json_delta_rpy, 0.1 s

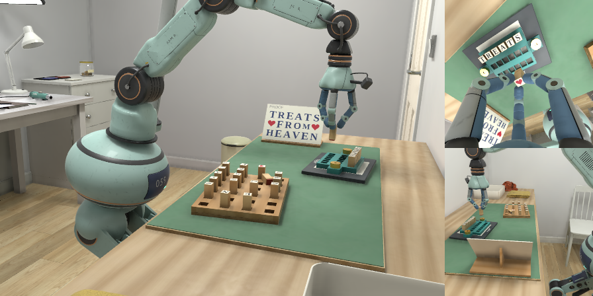R 565 -31 138, 0 0 -100, -91 -42 1, 17, tips 0 -17 146, 14 8 146, -14 8 146. Base. Camera 652 -1195 345, -31 92 -24, 94 33 3

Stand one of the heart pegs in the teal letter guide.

{"arm": {"position": {"x": 7.6, "y": 15.5, "z": -1.3}, "rotation": {"roll": 0.2, "pitch": 0.5, "yaw": -0.8}, "grip": 0.01}}
